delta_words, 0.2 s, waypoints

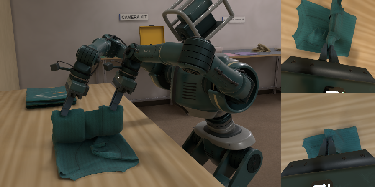R -265 302 972, -42 91 -6, -31 -8 95, 5. L -103 302 1031, -42 91 -5, -31 -9 95, 9. Base. Camera 1269, 0 24 97, 100 1 0

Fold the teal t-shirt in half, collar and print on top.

R right 5 down 14 near 11 tipaway 2 close 2 L right 5 down 14 near 11 tipaway 1 tipleft 1 close 1 B500500500
